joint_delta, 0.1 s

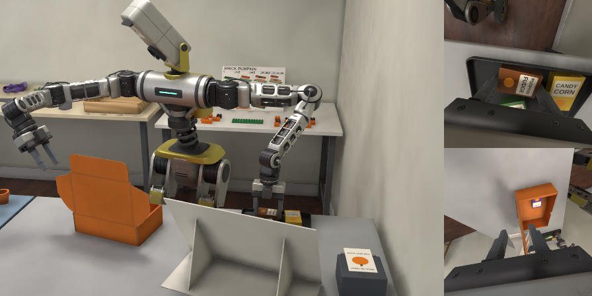R joints 85 44 -78 68 114 -84 -69, 543 -211 247, -2 55 -84, -100 -4 -1, 45. L joints 84 110 -127 125 61 -52 34, 198 436 23, 7 1 -100, -16 99 0, 74. Torso joints 432. Base. Camera 1627 872 853, -86 -37 -36, -39 92 0

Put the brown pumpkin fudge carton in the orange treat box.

R500501500501500500500500 L493543571541539441469490
